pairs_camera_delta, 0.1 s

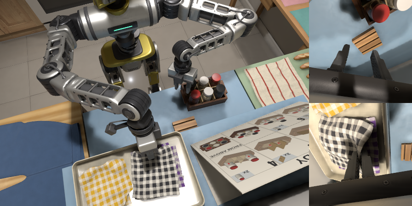R -14 155 621, 15 73 67, -25 -63 74, 7. L 124 -65 899, 11 59 80, 87 34 -37, 45. Base. Camera 1849, -4 -39 -92

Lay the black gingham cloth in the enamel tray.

R: position x=+1 y=-2 z=-1 rotation rx=+0.0 ry=+0.1 rz=+0.2 grip=+12 | L: position x=+0 y=+0 z=+0
